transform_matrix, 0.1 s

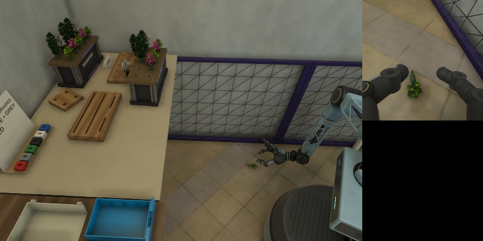R 472 -402 143, 85 5 -52, 14 -98 13, 44, tips 0 -35 176, 30 125 157, 0 33 178, -30 125 157. Base. Camera 469 777 1521, 35 -62 -70, -87 -49 0
matrix: 0.505 0.141 0.851 0.472 0.186 -0.981 0.052 -0.402 0.843 0.133 -0.522 0.143; gripper: 0.044; thumb: 0.000 -0.035 0.176; index: 0.030 0.125 0.157; middle: 0.000 0.033 0.178; ring: -0.030 0.125 0.157
base: 0.000 0.000 0.000

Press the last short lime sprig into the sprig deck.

matrix: 0.506 0.141 0.851 0.472 0.186 -0.981 0.051 -0.402 0.842 0.133 -0.523 0.127; thumb: 0.000 -0.034 0.176; index: 0.030 0.126 0.156
